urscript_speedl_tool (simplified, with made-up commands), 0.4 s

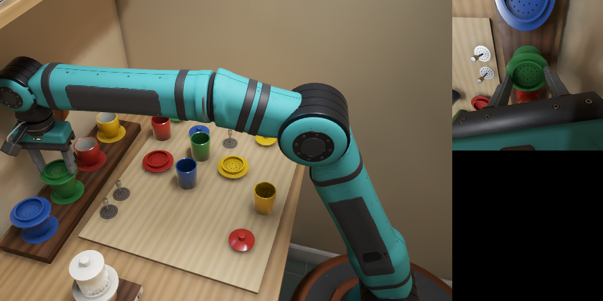R -387 657 639, 0 100 0, -100 0 8, 59. Camera 768, 0 69 73, 100 0 0

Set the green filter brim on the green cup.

speedl(in_tool([0.000, -0.002, 0.018, 0.00, 0.00, 0.00]), a=5)
rq_move(80)
